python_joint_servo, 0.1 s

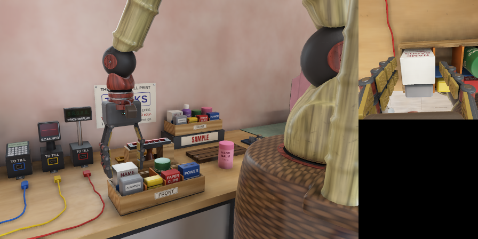R joints -21 11 39 102 0 29 40, 476 173 898, 0 0 -100, -32 -95 0, 76. Torso joints 257. Camera -69 573 1179, 64 -74 -22, -75 -66 1
arm.servo_j([-0.369, 0.192, 0.673, 1.775, -0.001, 0.501, 0.696])
arm.gripper.move(0.076)
torso.move(0.257)

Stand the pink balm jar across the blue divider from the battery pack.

arm.servo_j([-0.368, 0.162, 0.657, 1.789, -0.001, 0.532, 0.694])
